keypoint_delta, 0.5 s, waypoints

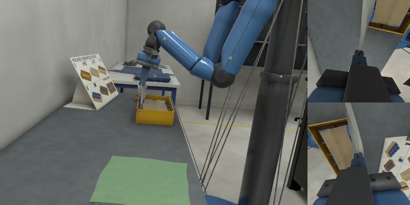R -37 187 1245, -20 98 0, -98 -20 -1, 2. L -35 186 1057, -20 98 0, 98 20 1, 3. Base. Camera 1193, 2 25 97, 100 -7 0

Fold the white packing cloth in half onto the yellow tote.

R501500560495500501503502501 L500501560495498500504500500 B500500500
